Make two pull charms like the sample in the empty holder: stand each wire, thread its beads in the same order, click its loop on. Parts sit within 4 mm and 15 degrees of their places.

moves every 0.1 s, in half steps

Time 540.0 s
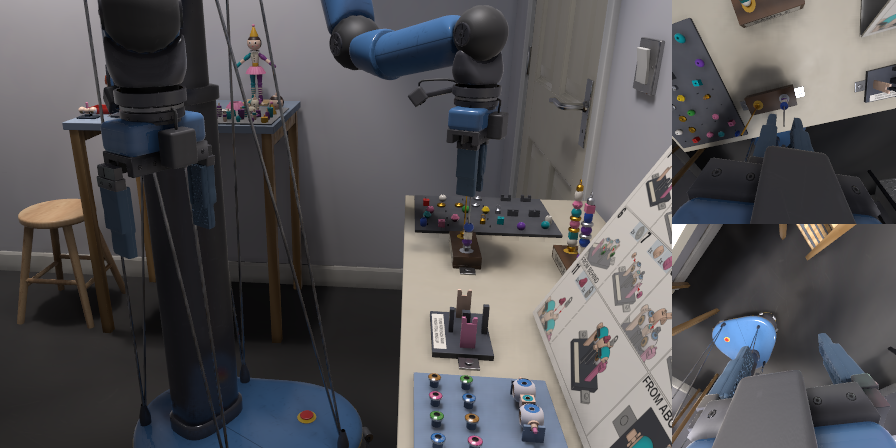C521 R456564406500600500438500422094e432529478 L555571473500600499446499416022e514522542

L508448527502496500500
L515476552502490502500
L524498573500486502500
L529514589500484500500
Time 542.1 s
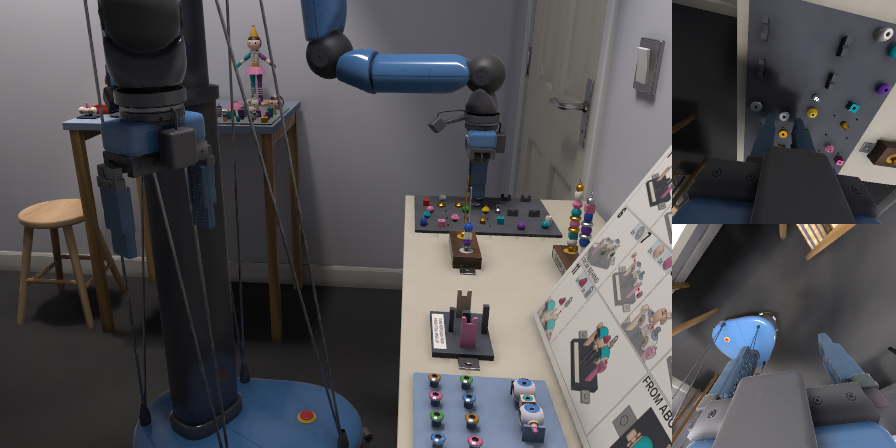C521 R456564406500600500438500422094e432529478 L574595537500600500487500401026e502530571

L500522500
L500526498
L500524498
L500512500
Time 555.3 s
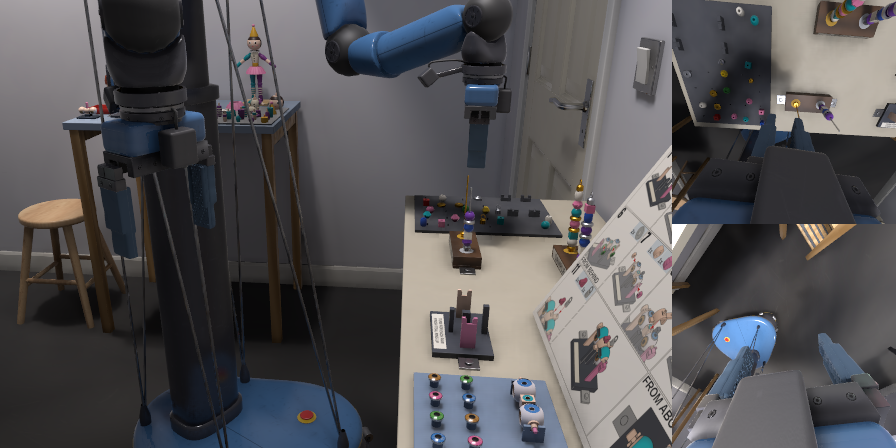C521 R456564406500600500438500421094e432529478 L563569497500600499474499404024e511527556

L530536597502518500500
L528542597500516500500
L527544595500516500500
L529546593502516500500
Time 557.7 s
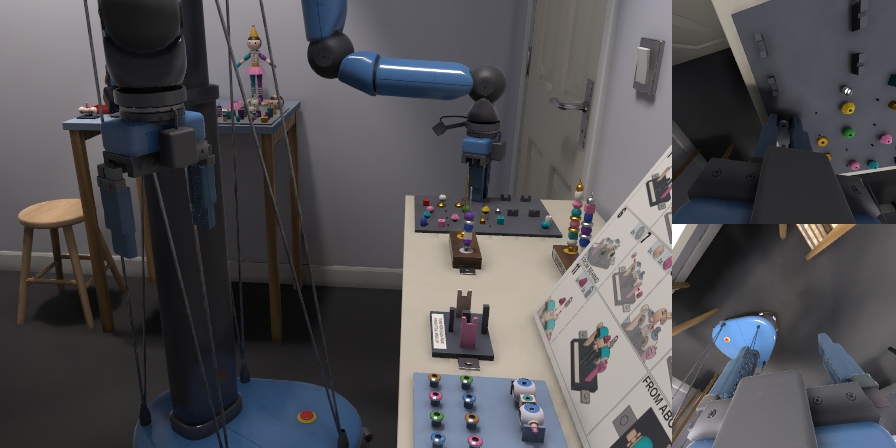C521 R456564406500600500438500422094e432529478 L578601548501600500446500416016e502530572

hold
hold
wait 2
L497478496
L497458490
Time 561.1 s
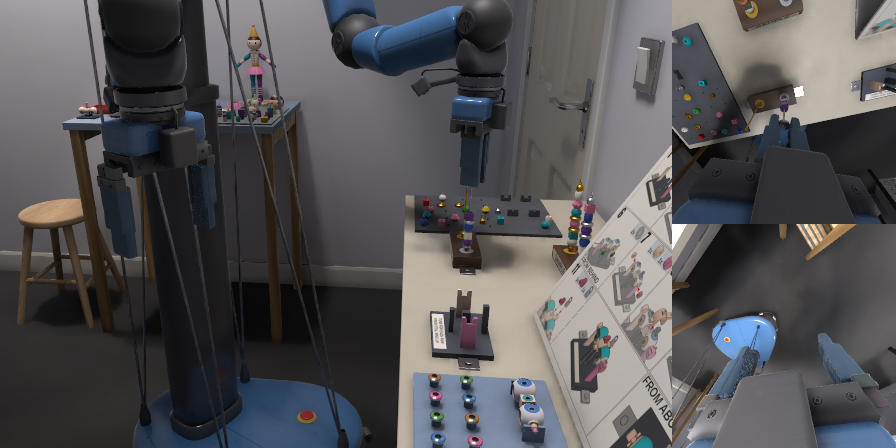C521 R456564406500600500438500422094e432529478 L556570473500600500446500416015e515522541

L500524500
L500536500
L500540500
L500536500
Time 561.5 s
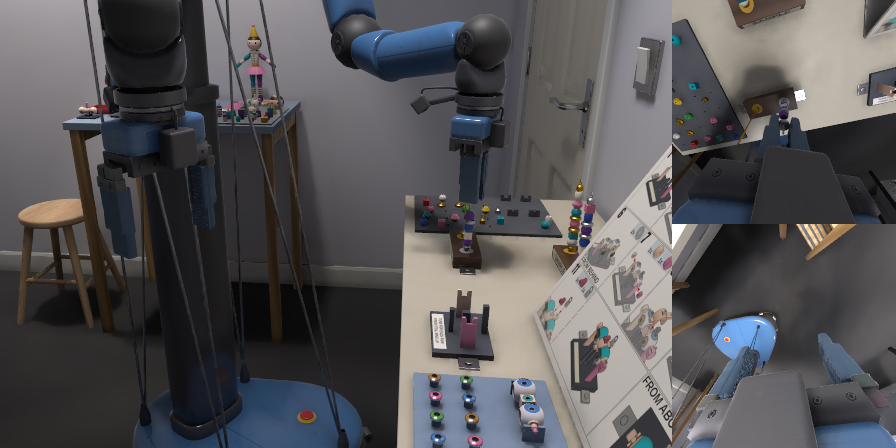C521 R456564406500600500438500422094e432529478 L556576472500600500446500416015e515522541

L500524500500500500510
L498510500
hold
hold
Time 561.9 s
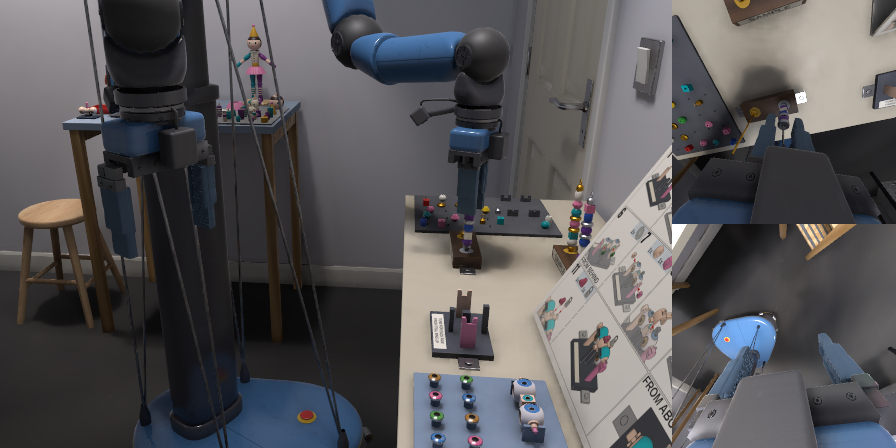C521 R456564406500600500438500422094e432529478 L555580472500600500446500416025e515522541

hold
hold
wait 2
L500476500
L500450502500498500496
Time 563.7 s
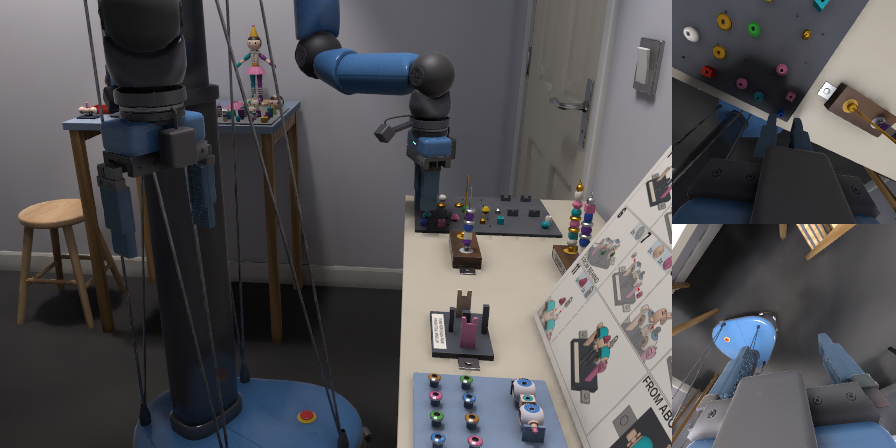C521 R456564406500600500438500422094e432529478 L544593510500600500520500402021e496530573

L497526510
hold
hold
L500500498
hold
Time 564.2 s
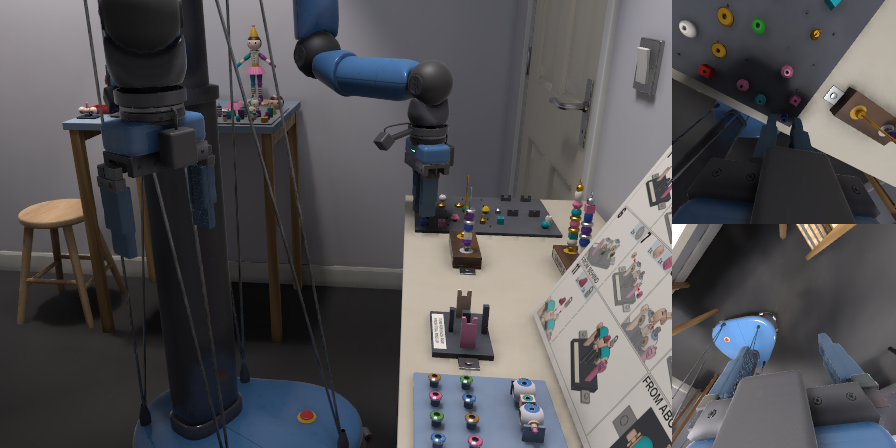C521 R456564406500600500438500422094e432529478 L544595510500600500522500402021e496530574

L500506500
L500516500
L502524500
L500526500
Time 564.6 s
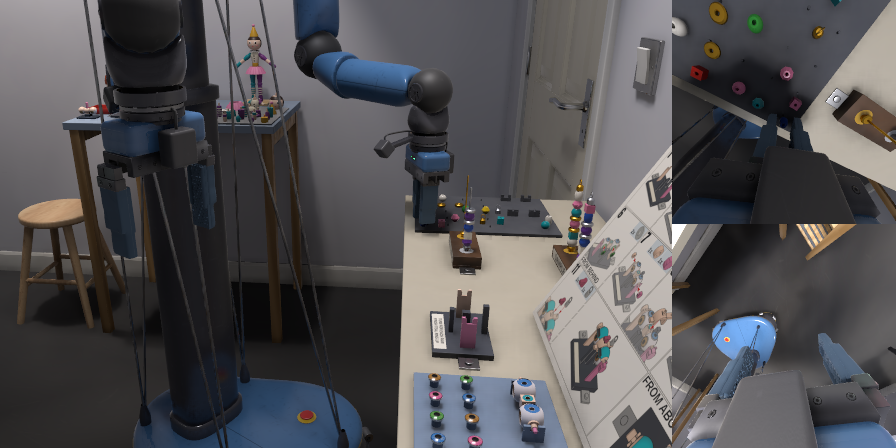C521 R456564406500600500438500422094e432529478 L544599510500600500522500402021e496530573

L500518500
L500508500
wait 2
L500498500500500500478
hold
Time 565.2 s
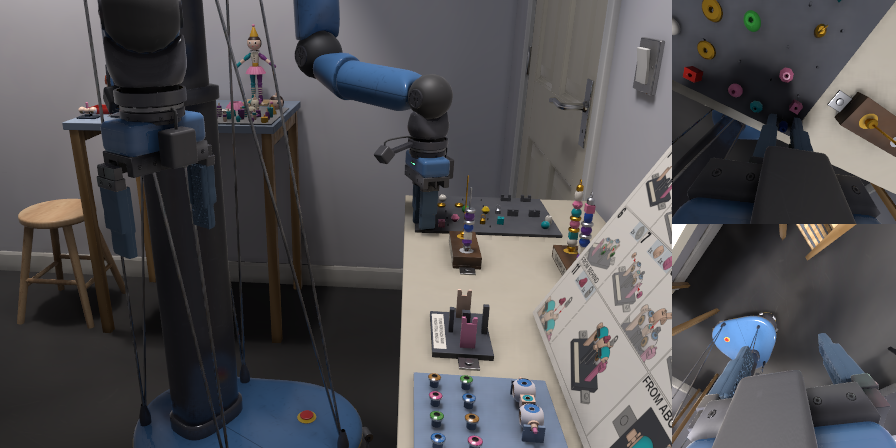C521 R456564406500600500438500422094e432529478 L544601510500600500522500402021e496530573

L500500500
hold
hold
hold
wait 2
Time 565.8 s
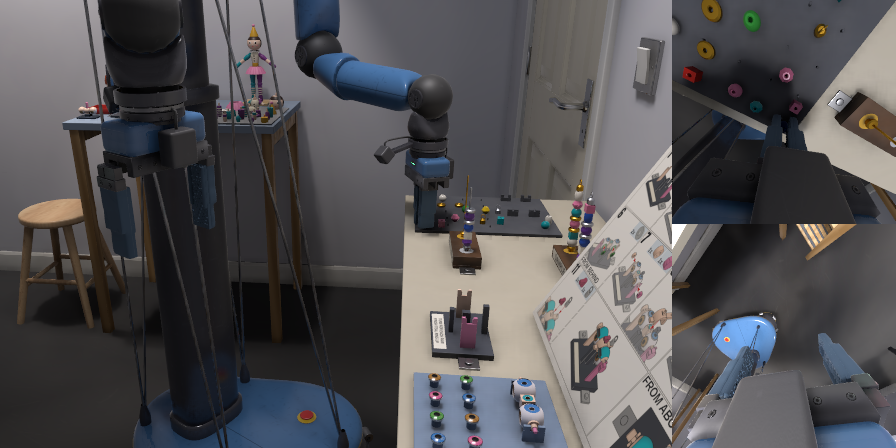C521 R456564406500600500438500422094e432529478 L544601510500600500522500402010e496530573

L500478498
L501454492
L508442473
L516436453
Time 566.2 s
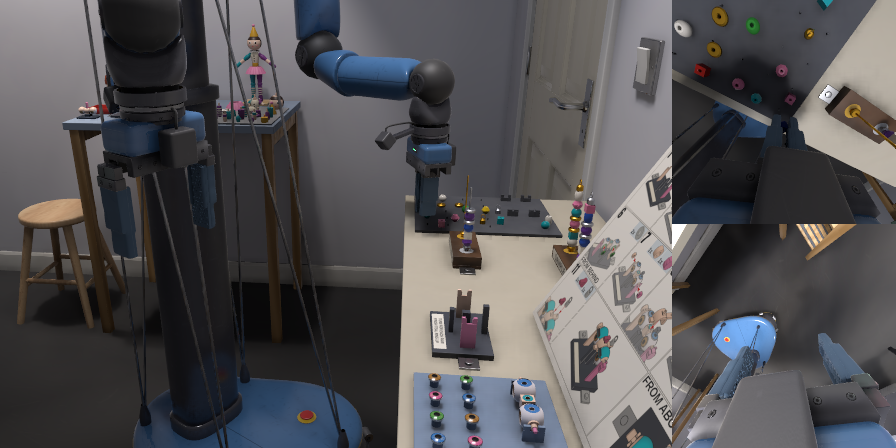C521 R456564406500600500438500422094e432529478 L545593507500600500522500402010e497530571

L520428439
L521424430500500500500
L520424429
L520428429
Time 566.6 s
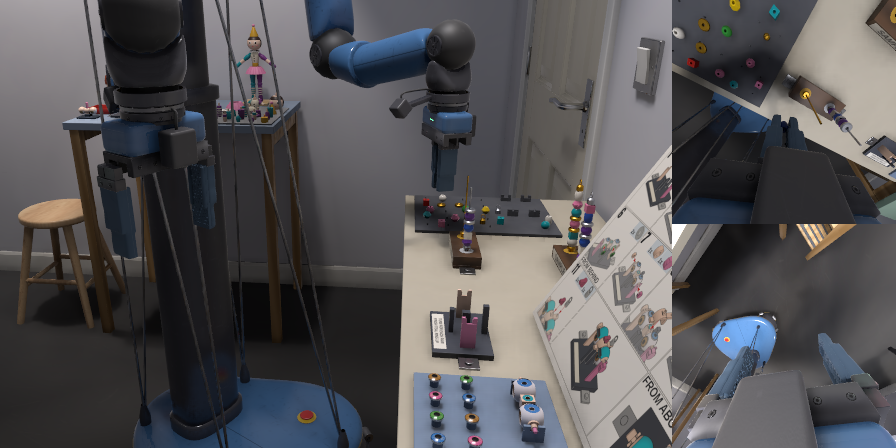C521 R456564406500600500438500422094e432529478 L549579495500600500522500402010e505528559

L523440422
L525458418
L522478428
L517494447
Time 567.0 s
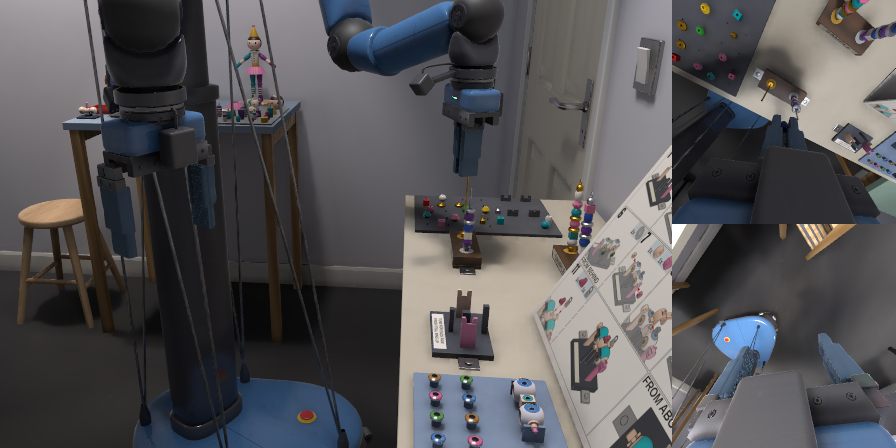C521 R456564406500600500438500422094e432529478 L554567476500600501522501402010e514523543

L508500473
hold
hold
hold
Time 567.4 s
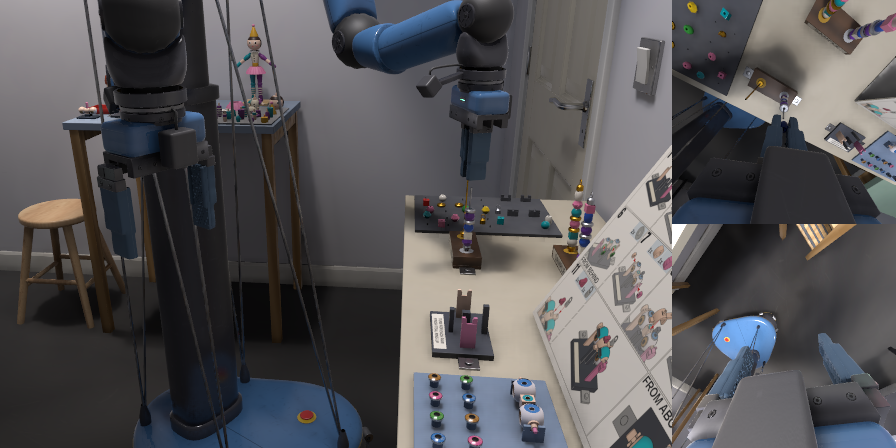C521 R456564406500600500438500421094e432529478 L555567472500600500522500402010e515521540

hold
hold
L500510500
L500520500
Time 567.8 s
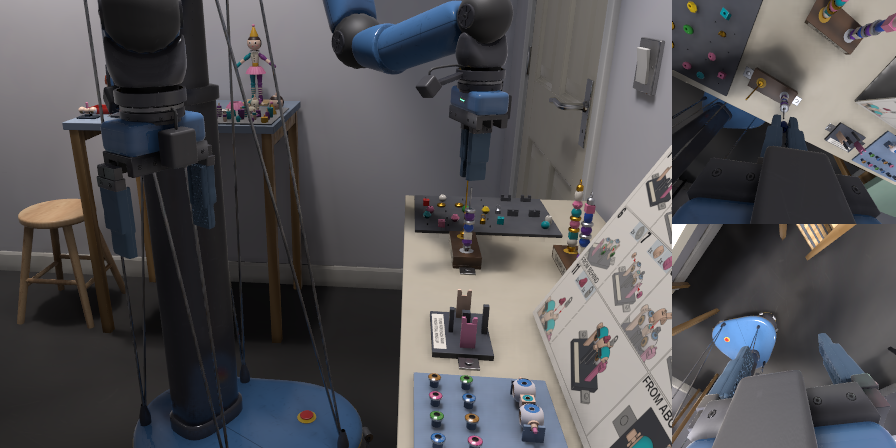C521 R456564406500600500438500422094e432529478 L555568473500600500522500402010e515521541

L500522500
L500520500
L500526502
L500532502
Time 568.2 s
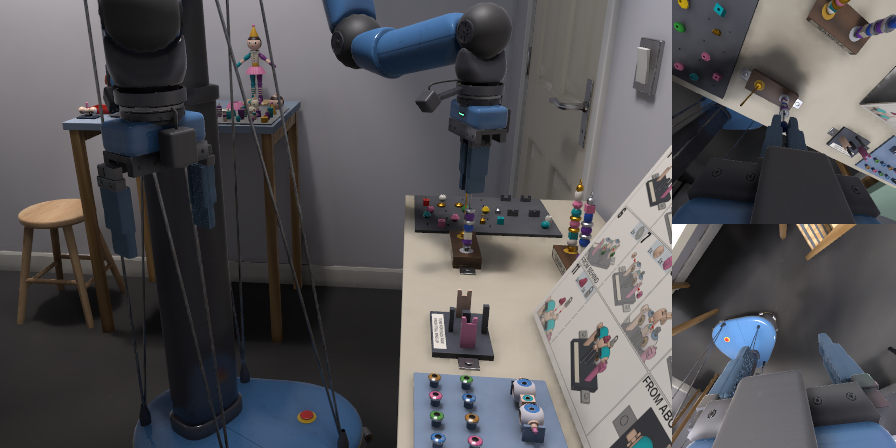C521 R456564406500600500438500422094e432529478 L555573473500600500522500402010e515522541

L500532500
L500526500500500498511
L500514500
hold
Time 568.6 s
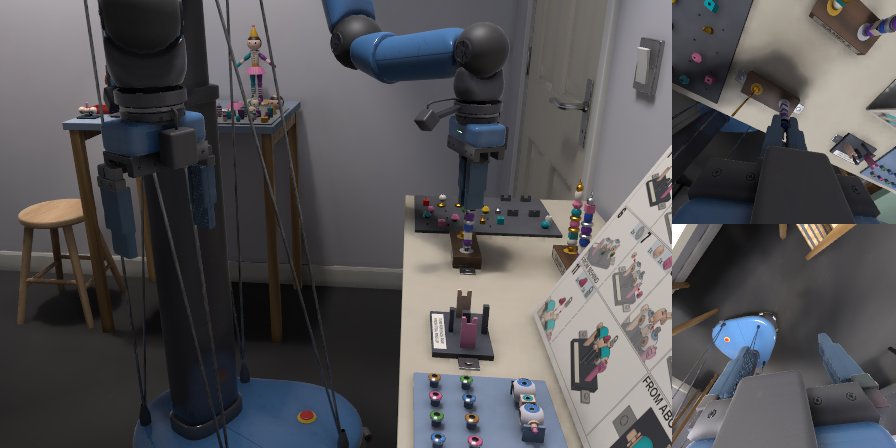C521 R456564406500600500438500422094e432529478 L555579473501600500522500402010e514522541

hold
hold
hold
hold
hold
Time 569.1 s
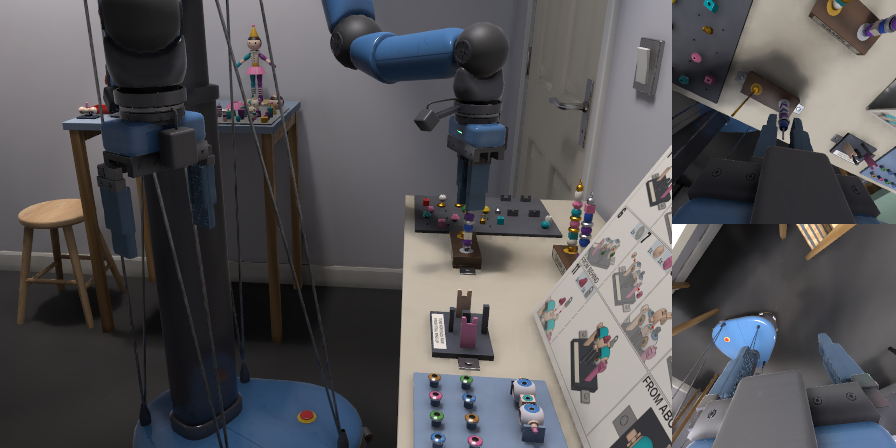C521 R456564406500600500438500422094e432529478 L555579473501600500522500402021e514522541

hold
hold
L500474500
L498450502
L497436510500502500500
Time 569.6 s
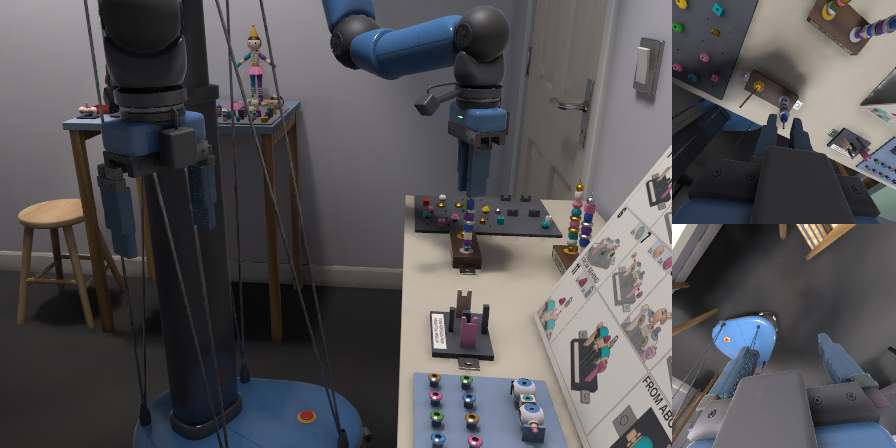C521 R456564406500600500438500422094e432529478 L555573473501600500522500402021e514522541

L498436527500506502500
L496458555500512502500
L493488580500516500500
L491518594500520500500
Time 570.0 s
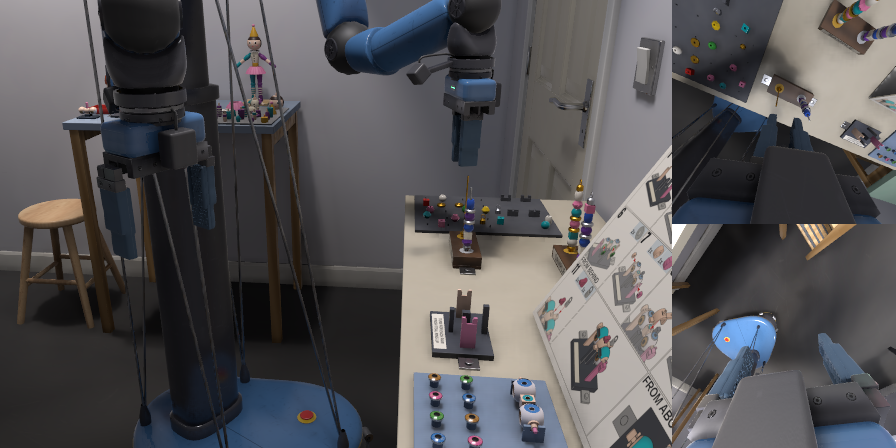C521 R456564406500600500438500421094e432529478 L554565486500600499512499401021e512525549

L491540596502524500500
L492562586502526500500
L494578572500524500500
L496590557500522500500
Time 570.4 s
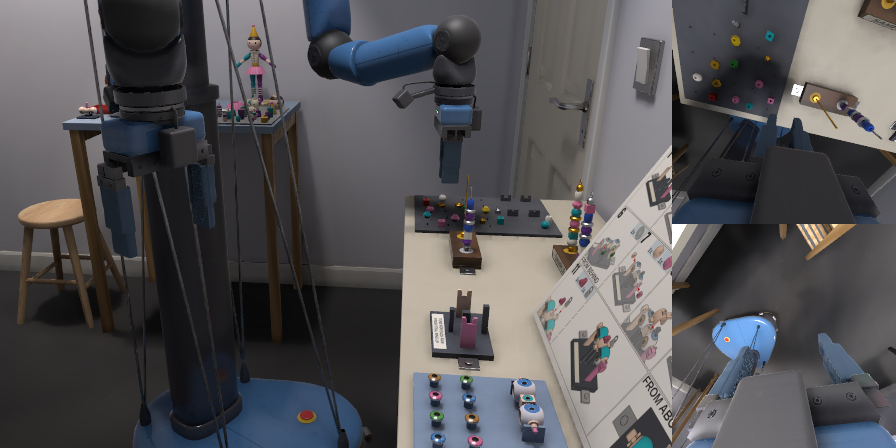C521 R456564406500600500438500422094e432529478 L553580504500600499493499400021e503529564

L496592543502520500500
L498576529502514500500
L498556516500508500500
L499530506
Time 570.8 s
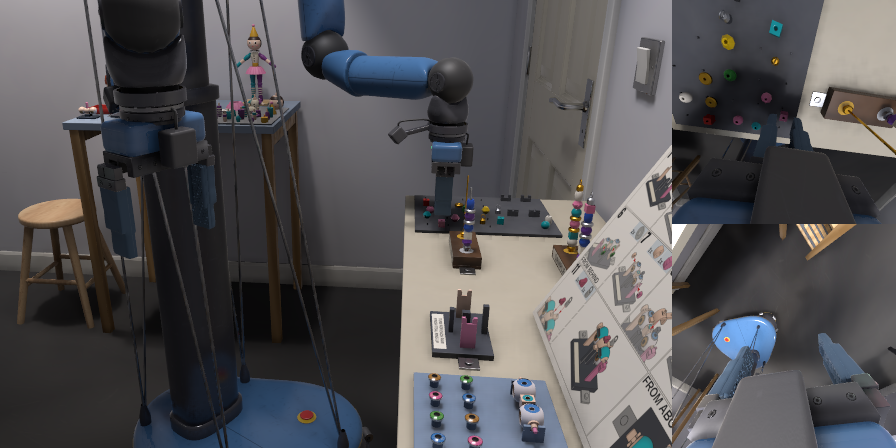C521 R456564406500600500438500422094e432529478 L552595510500600500483500401021e499530569

hold
hold
hold
L500510500
L500520500
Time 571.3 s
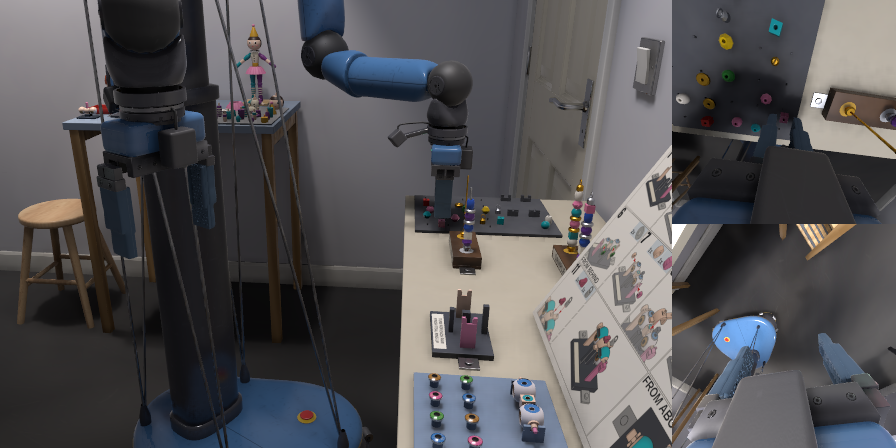C521 R456564406500600500438500422094e432529478 L552596510500600500484500401021e499530569

L500522500
L500518500
L500512500
hold
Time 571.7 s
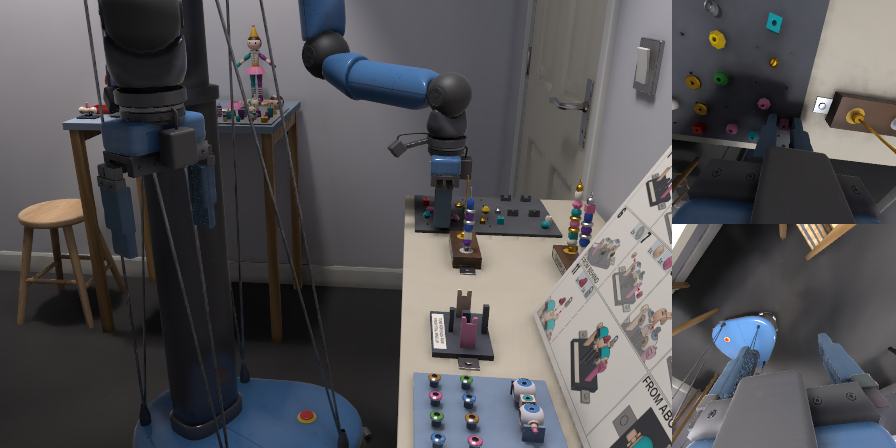C521 R456564406500600500438500422094e432529478 L552600509500600500484500401021e500530569

hold
L500498500500500500478
hold
hold
hold
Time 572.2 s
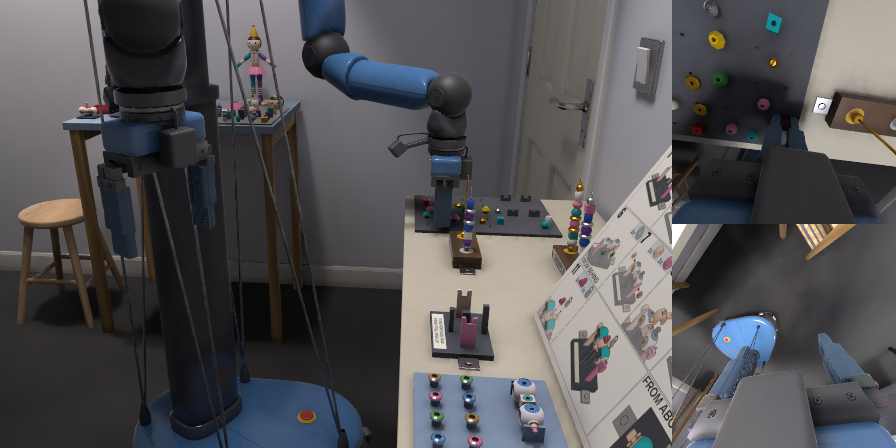C521 R456564406500600500438500422094e432529478 L552600509500600500484500401011e500530569

hold
hold
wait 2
L500476498
L499448496
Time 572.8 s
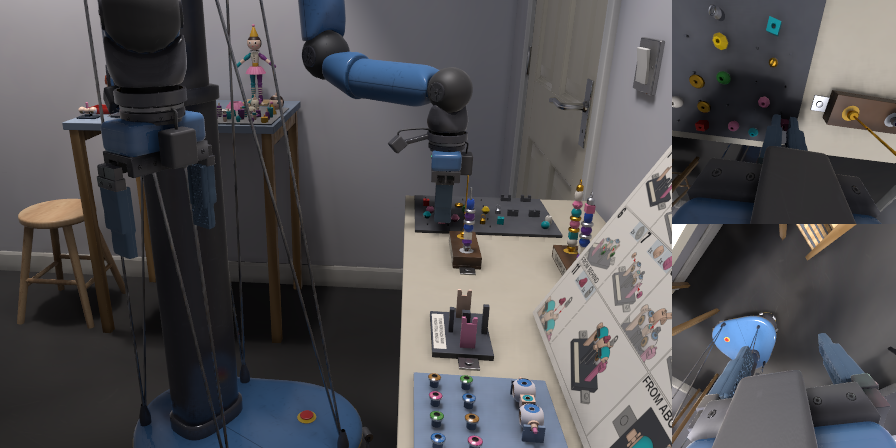C521 R456564406500600500438500422094e432529478 L552596509500600500484500401011e500530569

L500424486
L502408473
L504404459500498500500
L505410447
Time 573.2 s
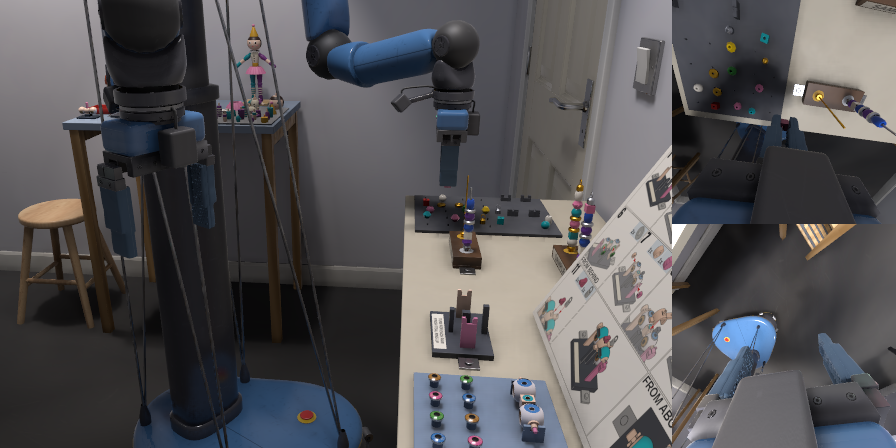C521 R456564406500600500438500422094e432529478 L553577502501600500485500401011e502529565

L506424430500498500500
L508440414
L509464404500498502500
L509482402
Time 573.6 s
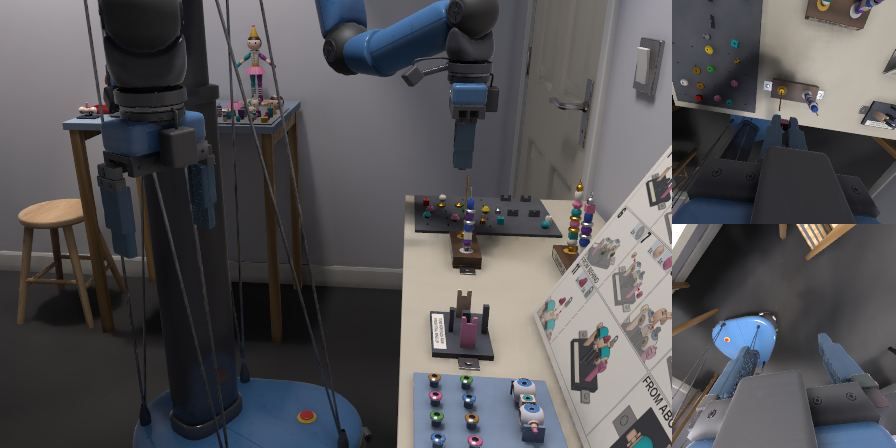C521 R456564406500600500438500422094e432529478 L554566483500600500486500401011e511526550

L507492418500498500500
L504498443
L502500471
hold
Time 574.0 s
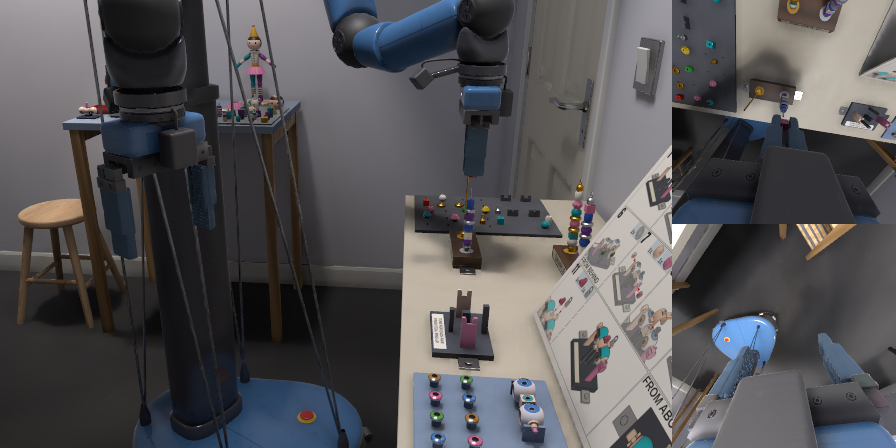C521 R456564405500600500438500422094e432529478 L555565472500600501487501401011e515521540

hold
hold
hold
hold
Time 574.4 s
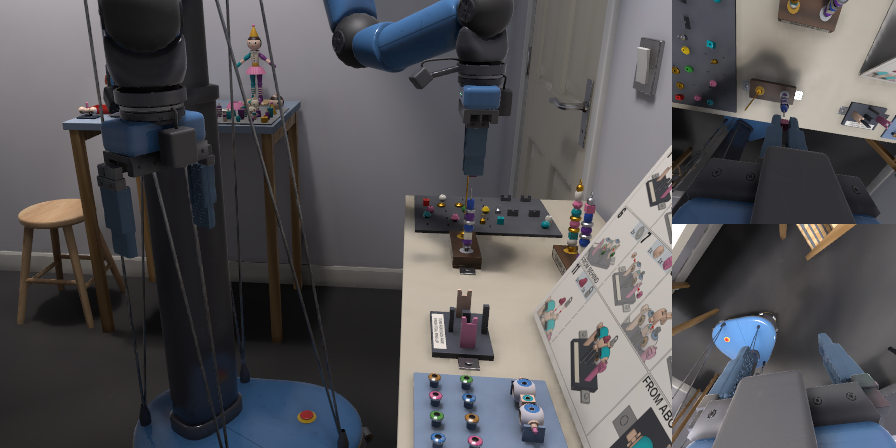C521 R456564406500600500438500422094e432529478 L555565473500600500487500401011e515521540

L500508500
L500514502
L500514502498500500500
L500514500
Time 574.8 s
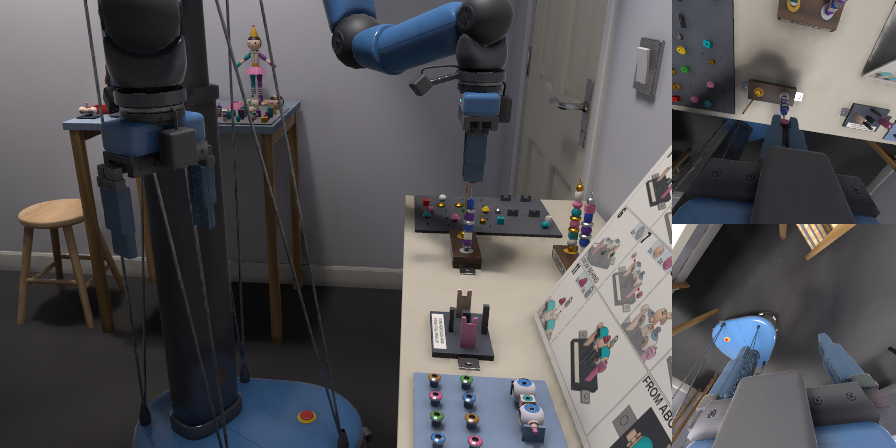C521 R456564406500600500438500422094e432529478 L555568473500600500487500401011e515522541

L500516500
L500518500
L500522500
L500526500500500500510
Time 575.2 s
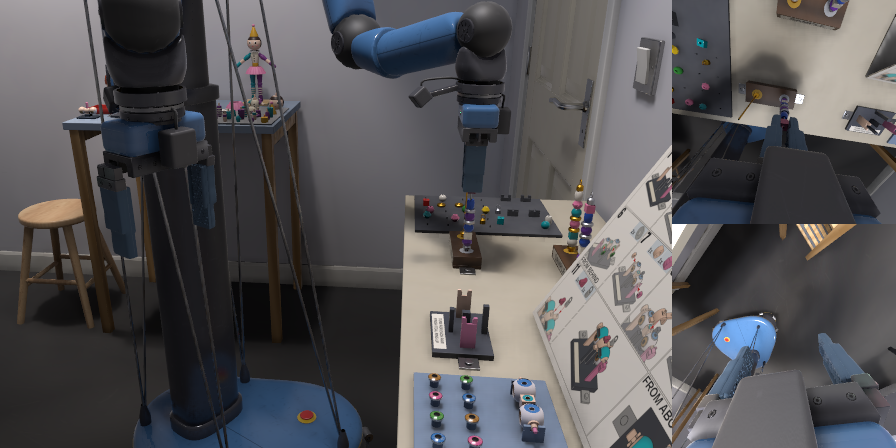C521 R456564406500600500438500422094e432529478 L555572473500600500487500401011e515522541

L500518500
hold
hold
hold
hold
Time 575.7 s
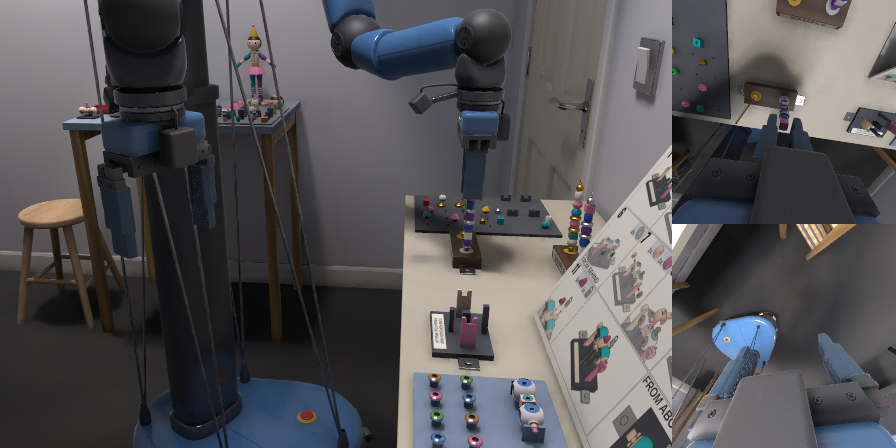C521 R456564406500600500438500422094e432529478 L556574473500600500487500401021e515522541

L501478504500498500503
L500458512500496500500
L500460532500490500500
L501474554500484500500
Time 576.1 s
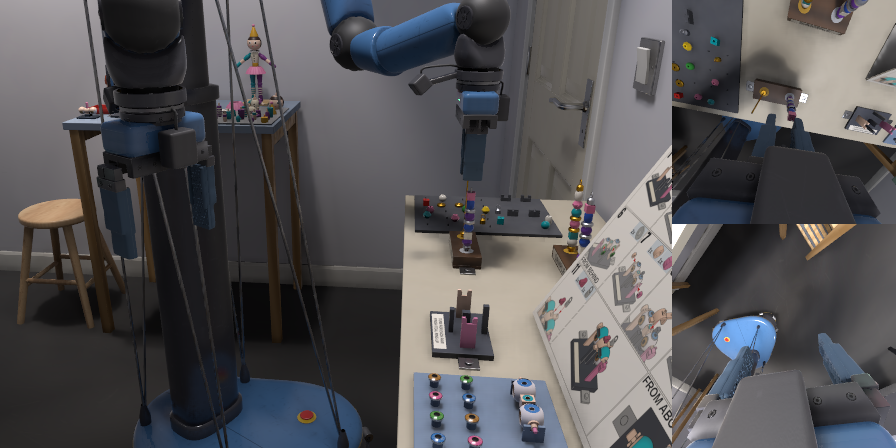C521 R456564405500600500438500422094e432529478 L556567478500600499492499400024e514523543

L505492578500476500500
L505508596502468500500
L504520602502466500500
L504528600500466500500
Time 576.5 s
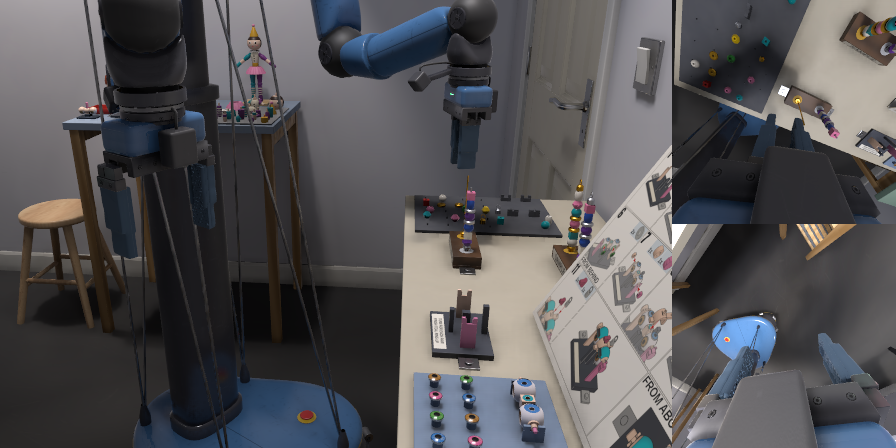C521 R456564406500600500438500422094e432529478 L557569498500600499516499401024e508528557

L506534598500466500500
L505540596502466500500
L505544594502468500500
L505548592500468500500
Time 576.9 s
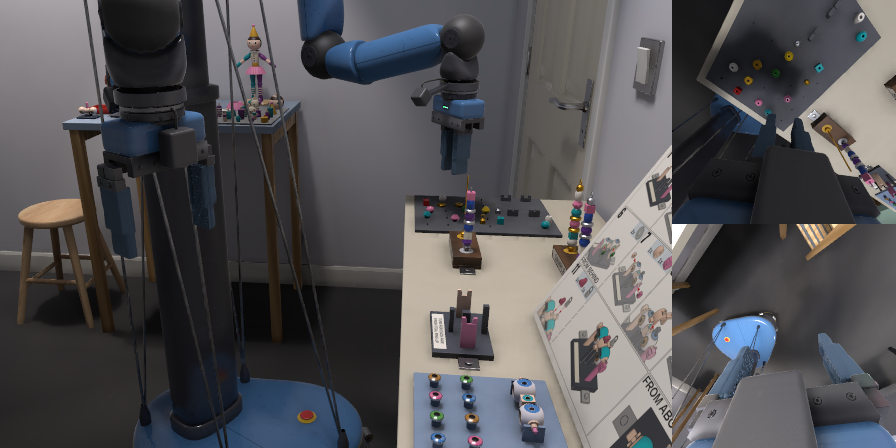C521 R456564406500600500438500422094e432529478 L558579519500600500540500408024e499530570

L505548592500466500500
L505546592502466500500
L504544588502468500500
L503544580500472498500
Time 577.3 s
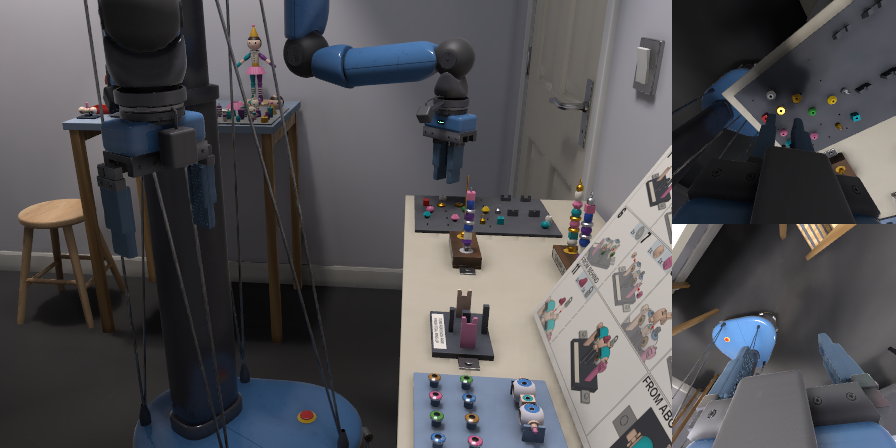C521 R456564406500600500438500422094e432529478 L559588537500600500560500420024e490530577

L502542556500480498500
L502536532502490500500
L502520512502496500500
hold
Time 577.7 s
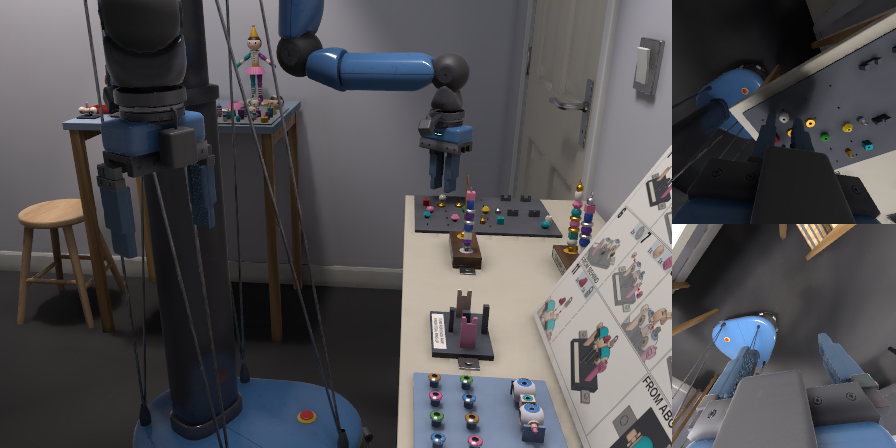C521 R456564406500600500438500422094e432529478 L559595546500600500567500426024e486530578

L500500500
hold
L500502500
L500512500
L500522500
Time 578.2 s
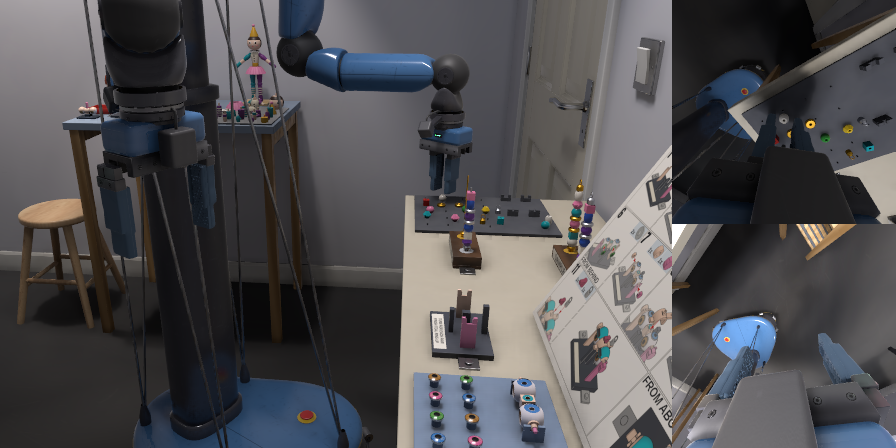C521 R456564406500600500438500422094e432529478 L559596546500600500567500426024e486530578

L500524500
L502522500
L502514500
L500504500
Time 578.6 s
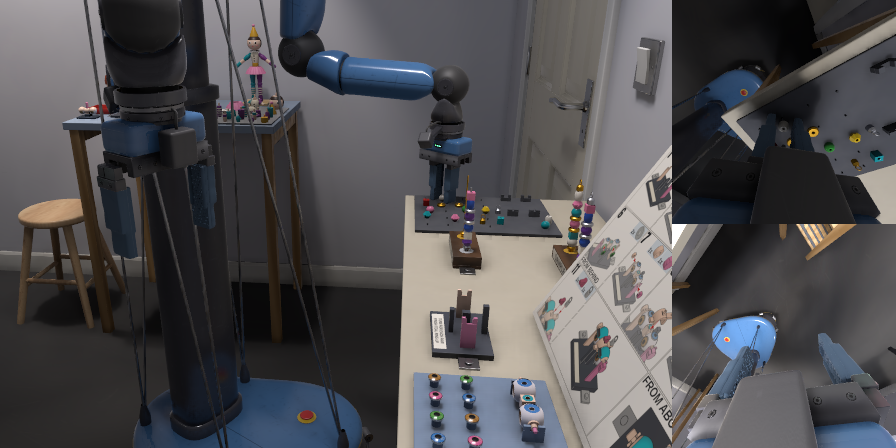C521 R456564406500600500438500422094e432529478 L559601545500600500567500426024e487530578

hold
L498498500500500500476
hold
hold
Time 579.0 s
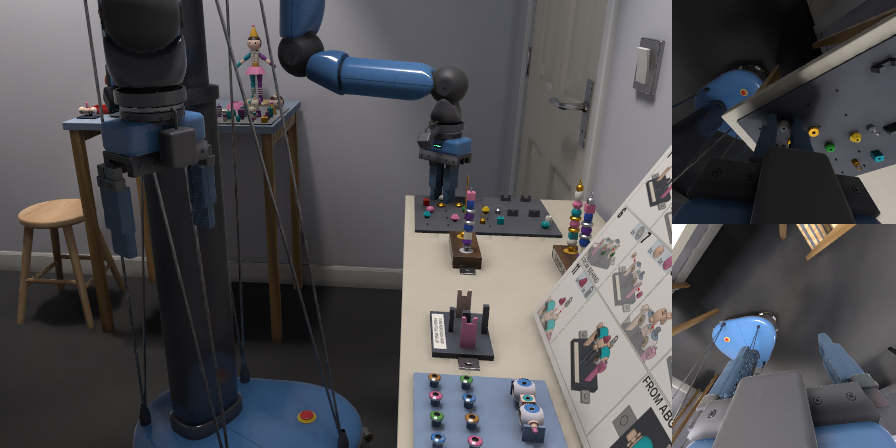C521 R456564406500600500438500422094e432529478 L559601545500600500567500426022e487530578

hold
hold
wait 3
L502480498
L501462494
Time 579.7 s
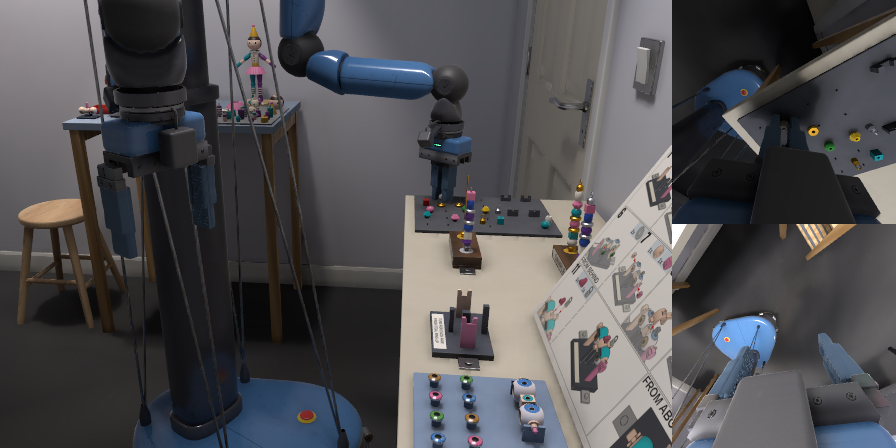C521 R456564406500600500438500422094e432529478 L559599545500600500567500426013e487530578

L499454476
L498454454
L499448436
L497444424
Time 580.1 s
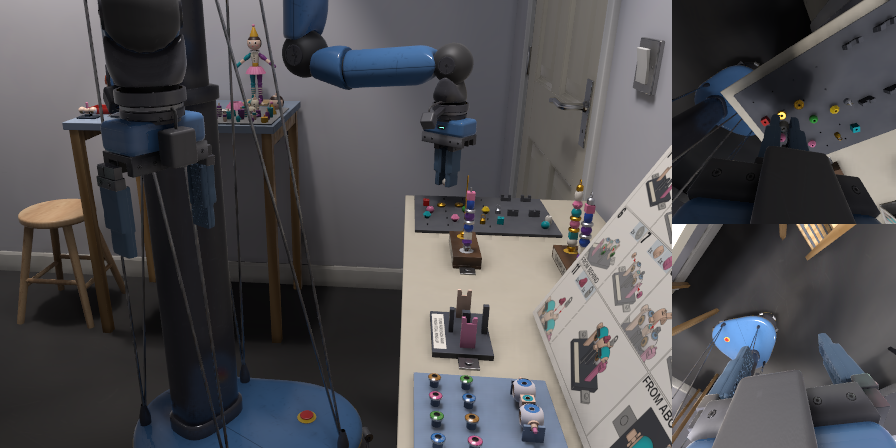C521 R456564406500600500438500422094e432529478 L559589536501600500567500426013e490530577

L497442420
L497442420
L497442420
L497444420
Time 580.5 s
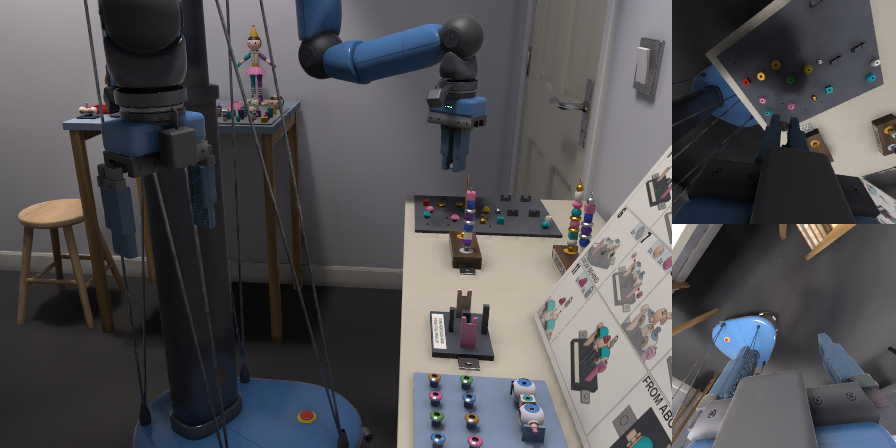C521 R456564406500600500438500422094e432529478 L558576518501600500567500426013e499530571

L496452416
L496462412
L498474409
L498484411
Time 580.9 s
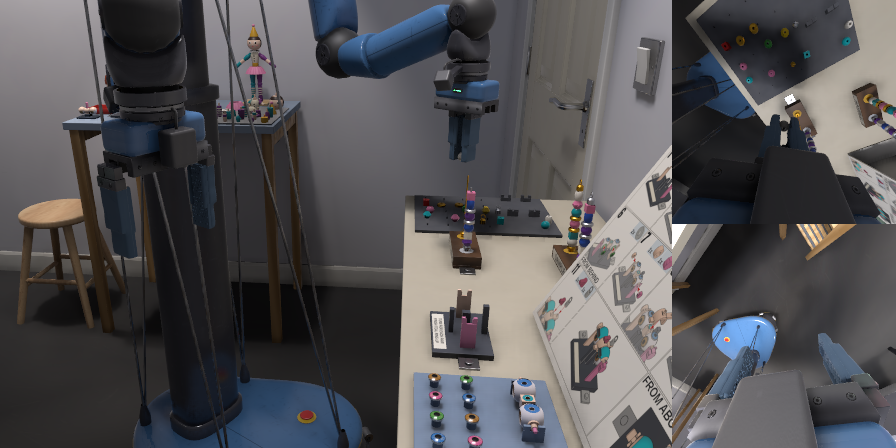C521 R456564406500600500438500422094e432529478 L558567499500600500567500426013e508528559

L496494430
L497500450
L498500474
hold
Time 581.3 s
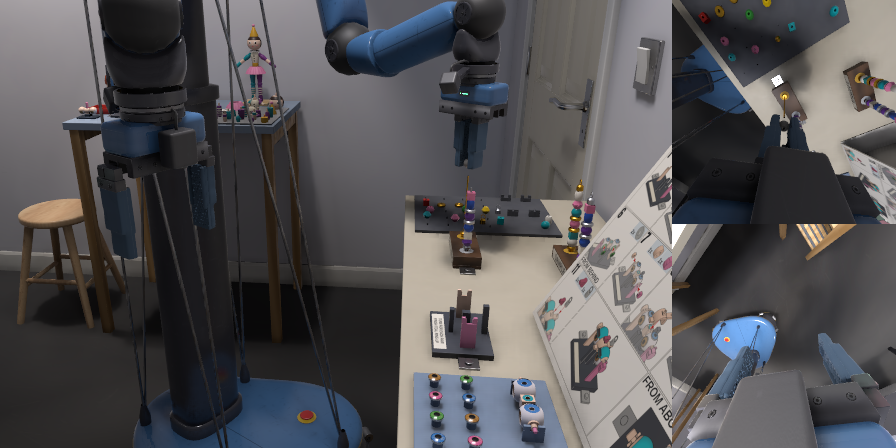C521 R456564405500600500438500422094e432529478 L557567487500600500567500426013e512526551

L500500502500500500500
hold
hold
L502510502
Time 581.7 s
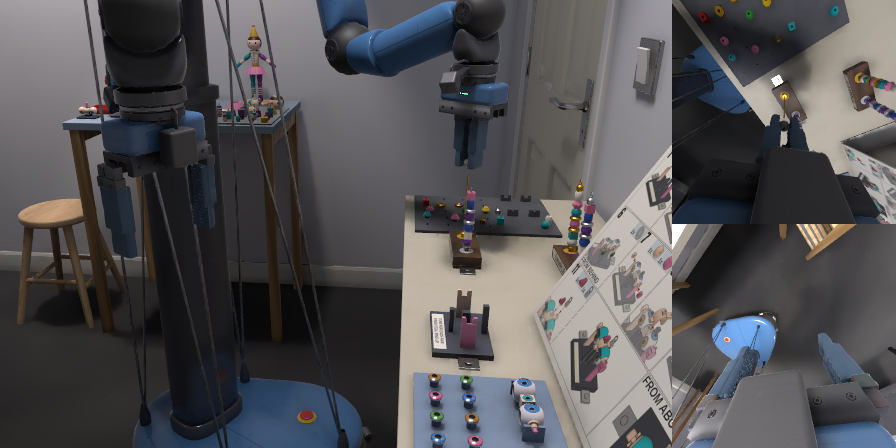C521 R456564406500600500438500422094e432529478 L557567487500600500567500426013e512526551

L502520502
L500522502
L500522500
L500534500
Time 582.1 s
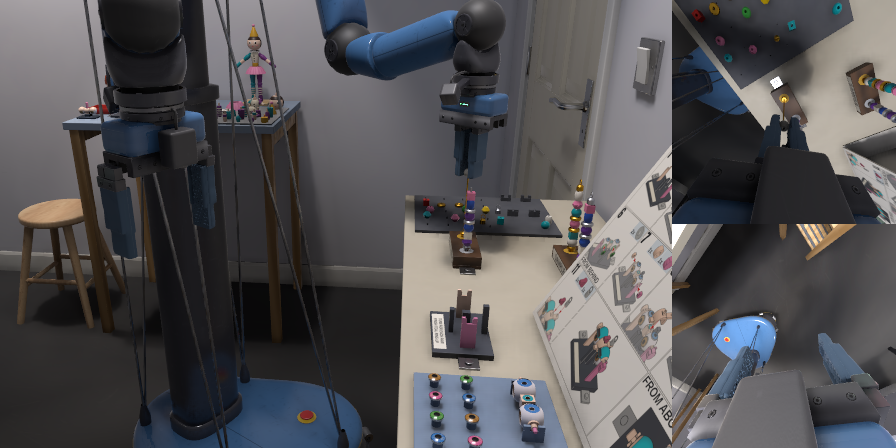C521 R456564406500600500438500422094e432529478 L557571488500600500567500426013e511526551

L500550500
L500568502
L500576502
L500564500
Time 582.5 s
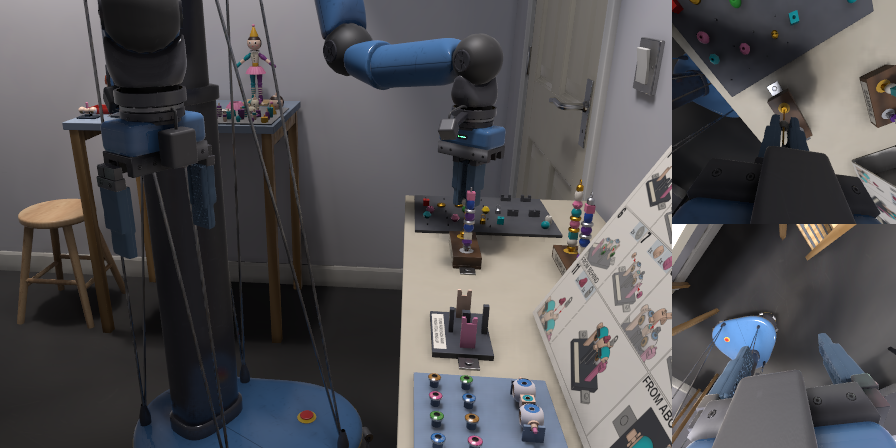C521 R456564406500600500438500422094e432529478 L558586488500600501567501426013e511526552

L500542500500500500511
L498520500
hold
hold
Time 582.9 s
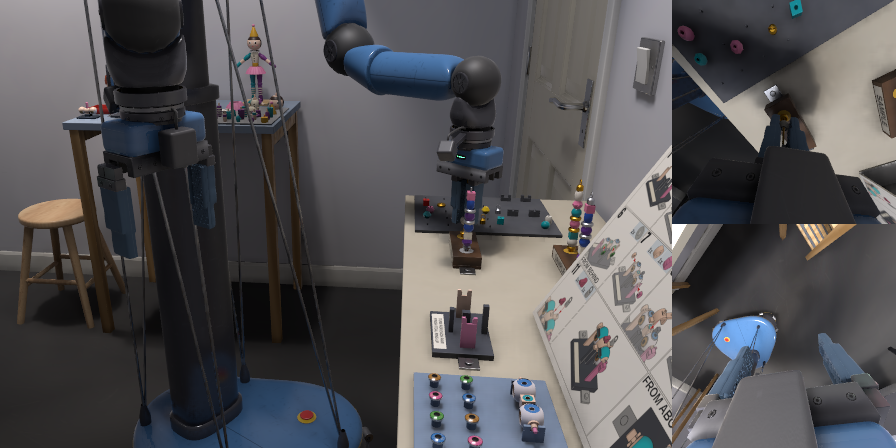C521 R456564406500600500438500422094e432529478 L557591488500600501567501426013e511526552

hold
hold
hold
hold
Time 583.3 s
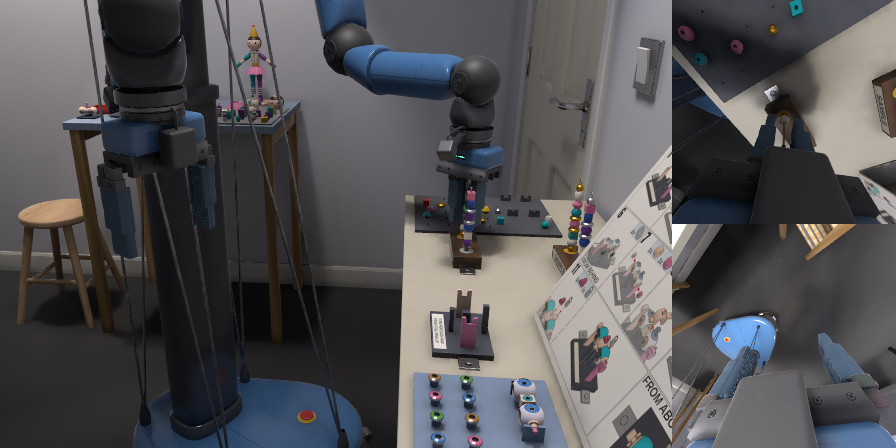C521 R456564406500600500438500422094e432529478 L557591488500600501567501426024e511526552

L500476500
L500446500
L500420500
L503408504500502500496
